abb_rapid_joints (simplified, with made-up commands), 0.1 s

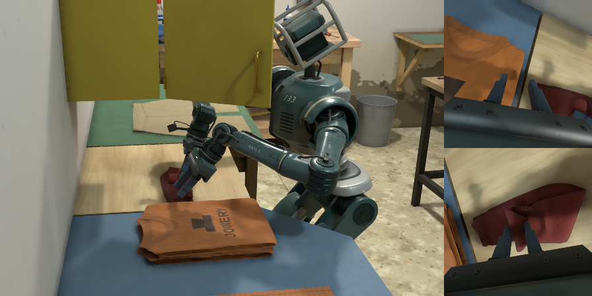R joints 102 8 -101 93 -101 71 -77, 486 68 861, 37 13 -92, -19 -96 -21, 25. L joints 75 63 -67 115 61 -72 53, 535 260 902, 62 -9 -78, -3 -100 9, 42. Torso joints 266. Base. Camera 850 1780 1622, -26 -90 -36, -96 27 1
T_ROB_R: MoveAbsJ [101.5,7.7,-100.9,93.2,-101.1,71.0,-77.5], v10, fine, tool0;
T_ROB_R: g_MoveTo 25.3;
T_ROB_L: MoveAbsJ [74.7,62.7,-67.1,115.4,61.0,-72.4,52.5], v10, fine, tool0;
T_ROB_L: g_MoveTo 41.5;
Set_torso [266.1];
Set_base [0.0,0.0,0.0];

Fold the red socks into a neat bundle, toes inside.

T_ROB_R: MoveAbsJ [103.6,8.1,-99.1,93.0,-98.7,72.9,-78.8], v100, fine, tool0;
T_ROB_R: g_MoveTo 29.3;
T_ROB_L: MoveAbsJ [74.7,62.7,-67.1,115.5,61.0,-72.4,52.6], v10, fine, tool0;
Set_base [-0.1,0.0,0.0];
